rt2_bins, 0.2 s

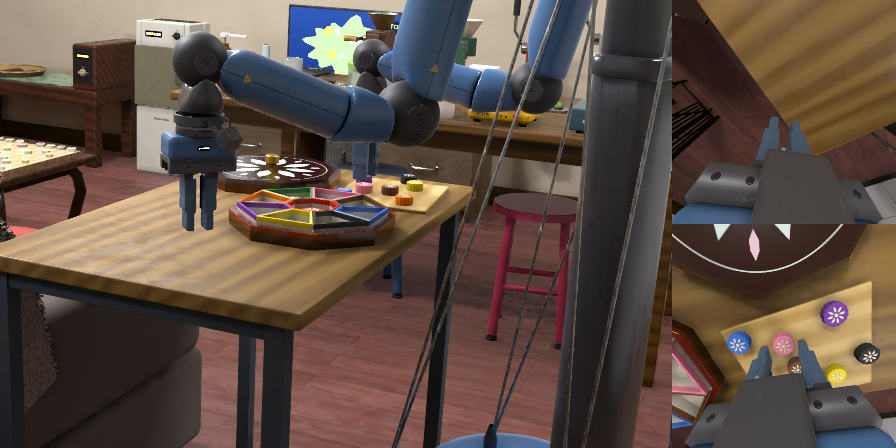R 451 -98 50, 0 0 -100, 22 -98 0, 39. L 280 540 100, 0 0 -100, -47 -88 0, 16. Base. Camera -706 1531 480, 58 -77 -26, -79 -61 5

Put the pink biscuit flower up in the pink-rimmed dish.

0 128 128 118 128 128 128 149 128 128 128 128 128 128 211 128 128 128
